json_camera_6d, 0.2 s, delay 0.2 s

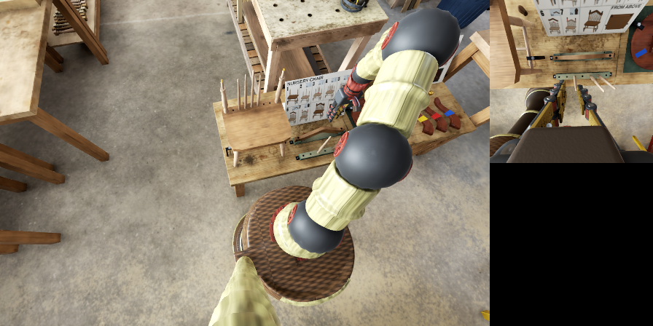R 432 -230 1027, -1 36 93, 97 -21 9, 24. Base. Camera 1236, 0 -36 -93
{"arm": {"position": [0.432, -0.230, 1.027], "rotation": [-0.227, -0.909, 0.349, 0.974, -0.208, 0.093], "gripper": 0.024}, "base": [0.000, 0.000, 0.000]}

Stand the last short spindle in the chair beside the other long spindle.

{"arm": {"position": [0.522, -0.204, 1.056], "rotation": [-0.228, -0.909, 0.350, 0.974, -0.212, 0.084], "gripper": 0.024}, "base": [0.000, 0.000, 0.000]}
